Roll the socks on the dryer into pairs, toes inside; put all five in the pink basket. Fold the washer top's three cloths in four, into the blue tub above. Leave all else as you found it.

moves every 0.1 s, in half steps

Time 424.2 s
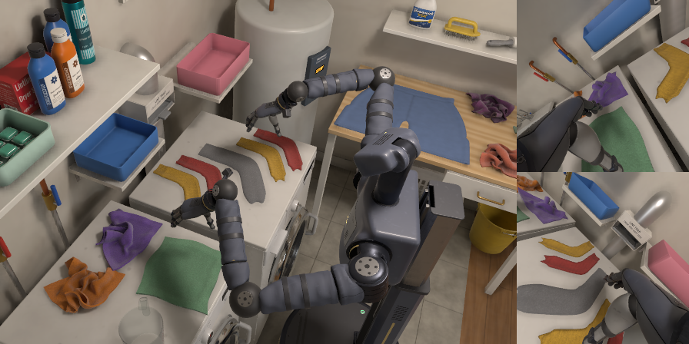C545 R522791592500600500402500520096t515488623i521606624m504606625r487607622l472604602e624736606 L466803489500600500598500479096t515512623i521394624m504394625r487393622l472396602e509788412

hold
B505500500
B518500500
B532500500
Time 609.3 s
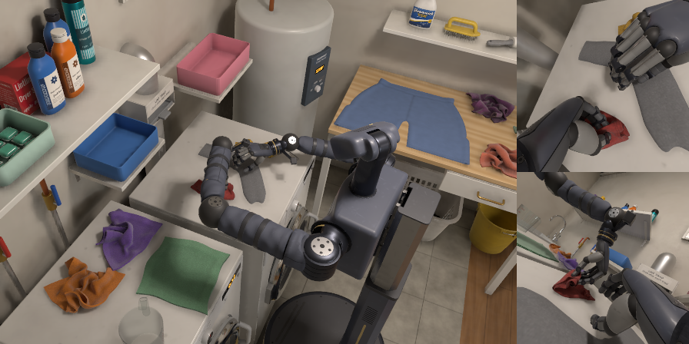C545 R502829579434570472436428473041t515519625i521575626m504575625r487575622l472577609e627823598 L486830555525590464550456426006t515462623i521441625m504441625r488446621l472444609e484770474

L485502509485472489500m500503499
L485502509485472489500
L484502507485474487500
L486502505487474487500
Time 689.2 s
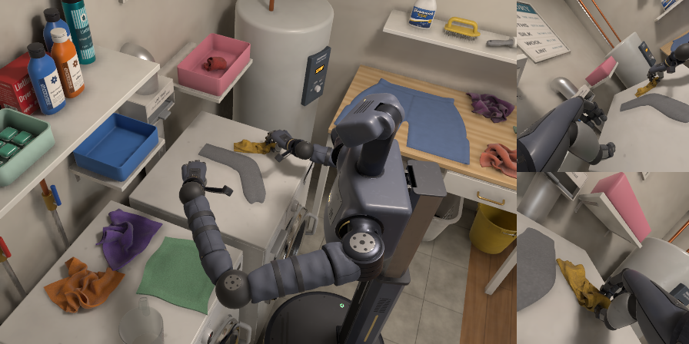C545 R532837622473588539448453571012t516536623i521562624m504564624r488560621l472562609e636807562 L469784517497590544505544410041t515481624i521425626m504425626r487425622l472422610e501759403

R494488506475500482500i500499500
R494488506473500482500t500501500
R494486506473500482500
R494486506472500480500
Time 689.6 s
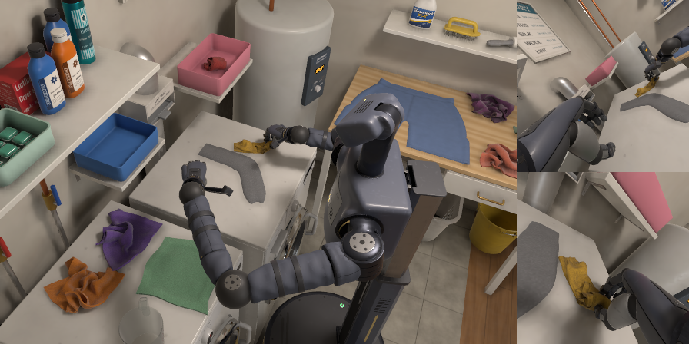C545 R531835623486597520443476579012t516536622i521562624m504564624r488560621l472562609e633799579 L469784517497590544505544410041t515481624i521425626m504425626r487425622l472422610e501759403

R494488506474500480500
R492488507475500482500e470464558
R494490506479500486500i500499500
R496492504485500489500
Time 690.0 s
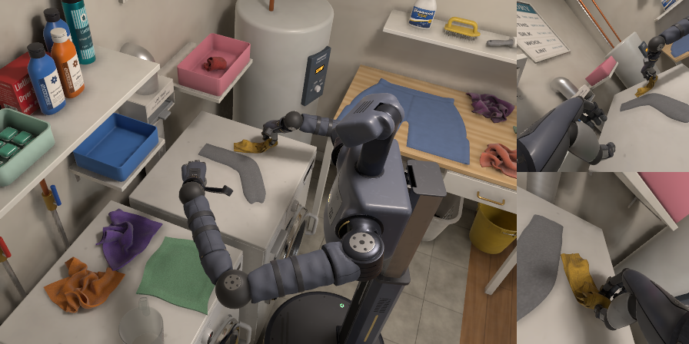C545 R530833624499600502442497581011t516536623i521561625m504564624r488560621l472562609e626791592 L469784518497590543505544410041t515481624i521425626m504425626r487425622l472422610e501759403

Rt500501500
R500498500
R502498500500500500500m500499500l500499500
Rr500499500
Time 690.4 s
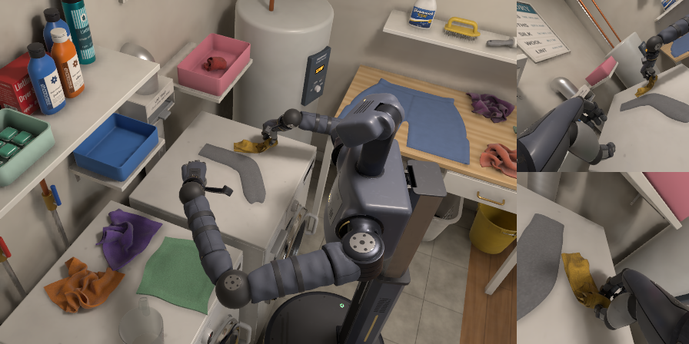C545 R530832624500600501441500581011t516537623i521561625m504564624r488560621l472561609e625790593 L469784517497590544505544410041t515481624i521425626m504425626r487425622l472422610e501759403

R500500500t500501500i500499500
hold
Rt500502500
Ri500499500
R506500500i500498500m500499501r500499500l500499500
R516500499
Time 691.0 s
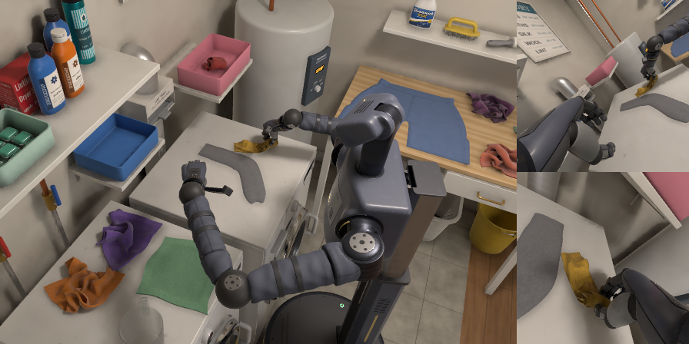C545 R531832624500600501441499581009t516537623i521560625m504563625r488559621l472561609e626790593 L469784517497590543505544410041t515481624i521425626m504425626r487425622l472422610e501759403

R526498498500498500500t500502499m500498500
R534500497500496500500t500503499i500498499r500498500l500498500
R538498497500494500500
R540498497500494500500m500499500
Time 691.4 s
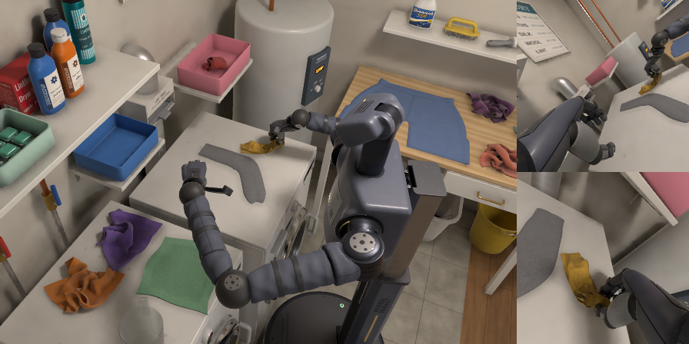C545 R539832624500600501439499579008t516538623i521560624m504562625r488557621l472559609e632790589 L469784517497590544505544410041t515481624i521425626m504425626r487425622l472422610e501759403

R538498497500496500500
R536500497500494500500e527510464
R530500500500494500500e519520462
R522498498500494500500e514514471
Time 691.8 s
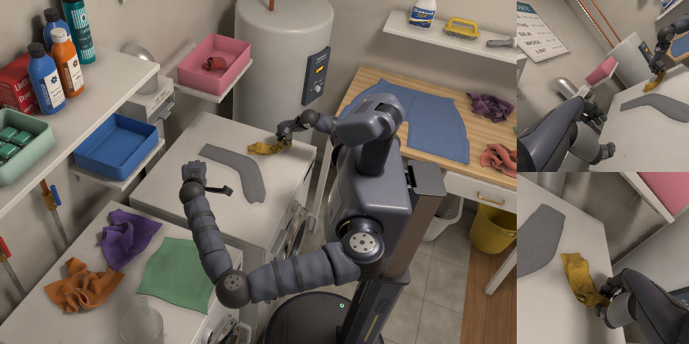C545 R546832623500600501436499576008t516538623i521560624m504561625r488556621l472558609e639791581 L469784517497590544505544410041t515481624i521425626m504425626r487425622l472422610e501759403

R512498499498492498500e505508486
R504498500496490496500e498504498
R496494502493488492500
R490492507489488489500
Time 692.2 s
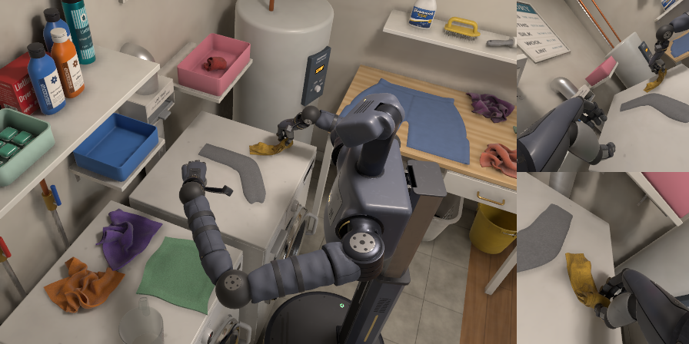C545 R547831623504600497430505571008t516538623i521560624m504561625r488556621l472558609e639791581 L469784517497590544505544410041t515481624i521425626m504425626r487425622l472422610e501759403

R486492507485486485500
R484492507483484483500
R482492507483482481500
R480492507484482479500
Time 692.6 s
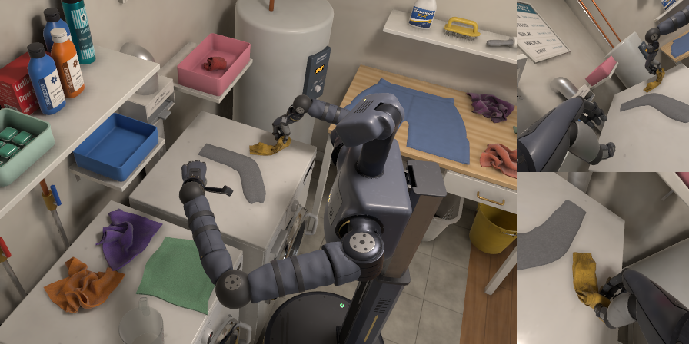C545 R544829625519597486423524559008t516538623i521560624m504561625r488556621l472558609e631785593 L469784517497590544505544410041t515481624i521425626m504425626r487425622l472422610e501759403

R480494505484480479500
R478498506486480479500
R478500504489478481500
R480502501489476481500
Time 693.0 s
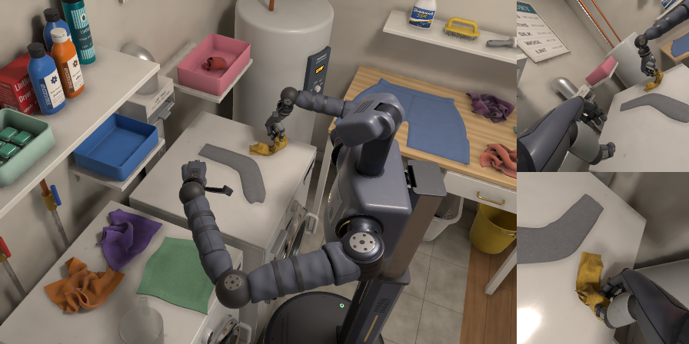C545 R540829625537591481420542543008t516538623i521560624m504561625r488556621l472558609e620777604 L469784517497590543505544410041t515481624i521425626m504425626r487425622l472422610e501759403

R480502499488476479500
R478504500491476481500
R478504498493476480500
R478506498495476480500
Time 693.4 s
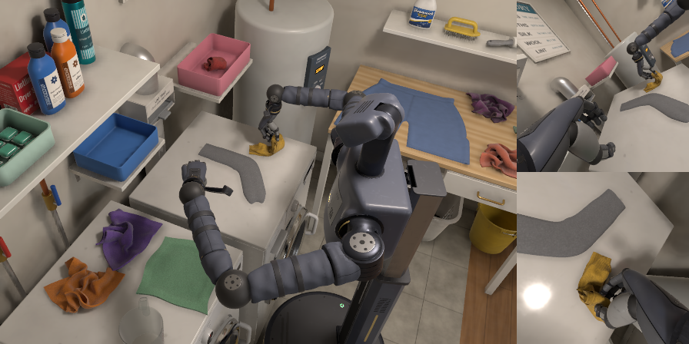C545 R535830625555582483422557524008t516538623i521560624m504561625r488556621l472558609e607768612 L469784517497590543505544410041t515481624i521425626m504425626r487425622l472422610e501759403

R480504497495478484500
R486502497497484488500
R494502498499492492500
hold
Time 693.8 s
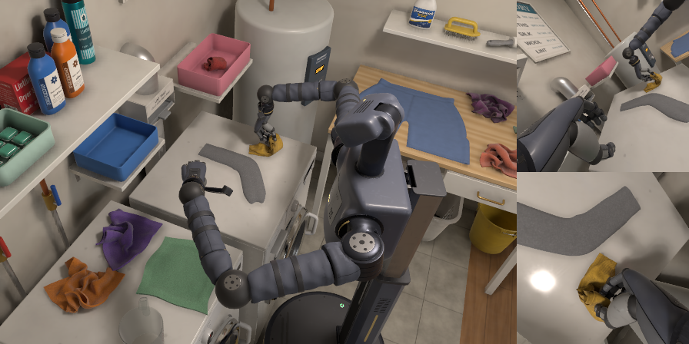C545 R533830625563576488425564516008t516538623i521560624m504561625r488556621l472558609e597758616 L469784517497590543505544410041t515481624i521425626m504425626r487425622l472422610e501759403

hold
R500500500
hold
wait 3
R500498500498498500500
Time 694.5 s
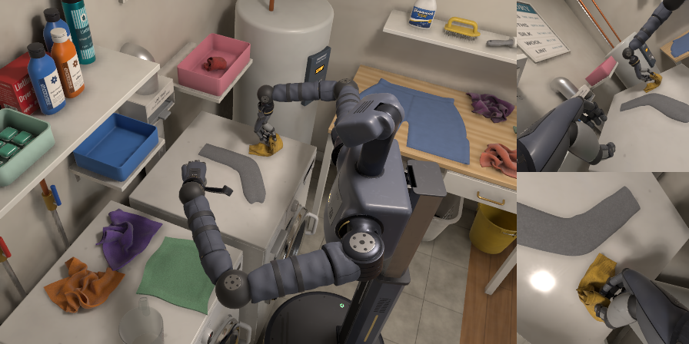C545 R533830625563577488425564516008t516538623i521560624m504561625r488556621l472558609e597758616 L469784517497590544505544410041t515481624i521425626m504425626r487425622l472422610e501759403

R496500498498496498500
R490502495500494496500
R485504493500492494500
R486504495499490492500
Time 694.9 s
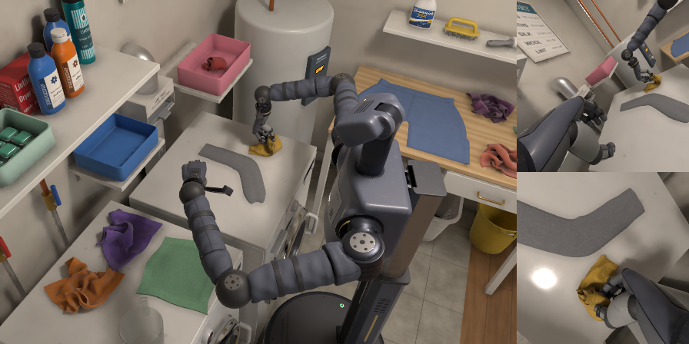C545 R531831624566575490426566511008t516538623i521560624m504561625r488556621l472558609e591750617 L469784518497590543505544410041t515481624i521425626m504425626r487425622l472422610e501759403

R488504497499490490500
R486506495499492492500
R486510495499492492500
R486512497499492490500
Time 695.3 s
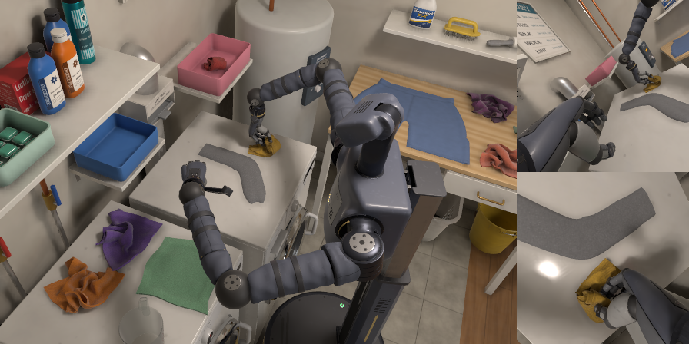C545 R529832623571570495430572506008t516538623i521560624m504561625r488556621l472558609e576736616 L469784517497590543505544410041t515481624i521425626m504425626r487425622l472422610e501759403

R490512497499492492500
R492510497500494494500
R496506498
hold
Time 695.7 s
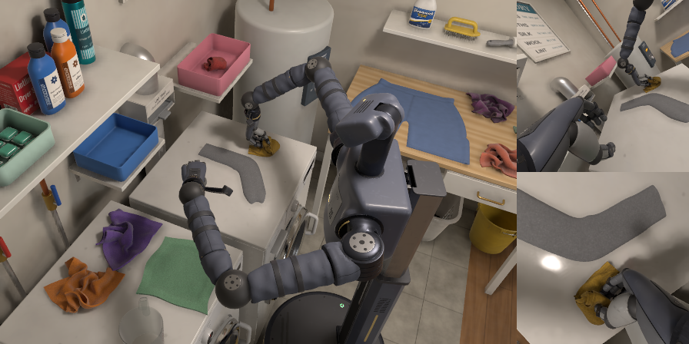C545 R527834623575566498434575503008t516538623i521560624m504561625r488556621l472558609e567735614 L469784517497590543505544410041t515481624i521425626m504425626r487425622l472422610e501759403

hold
hold
hold
hold
R500498498
